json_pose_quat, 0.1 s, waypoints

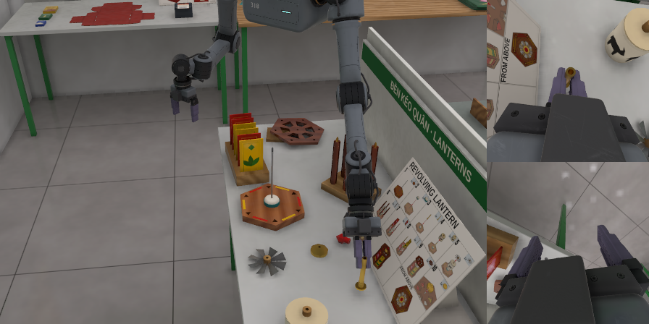R 260 -292 132, 0 0 -100, 0 -100 0, 94. L 560 657 109, 56 44 -71, 62 -79 0, 11. Base. Camera 1538 1066 1080, -65 -54 -54, -63 78 -2
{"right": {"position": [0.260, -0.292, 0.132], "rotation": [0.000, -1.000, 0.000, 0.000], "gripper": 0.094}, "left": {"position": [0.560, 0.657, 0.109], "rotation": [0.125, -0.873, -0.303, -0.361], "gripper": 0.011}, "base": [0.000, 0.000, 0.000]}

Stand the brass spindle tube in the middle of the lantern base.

{"right": {"position": [0.260, -0.293, 0.132]}, "left": {"position": [0.553, 0.593, 0.146], "rotation": [0.105, -0.889, -0.255, -0.367], "gripper": 0.008}, "base": [0.000, 0.000, 0.001]}
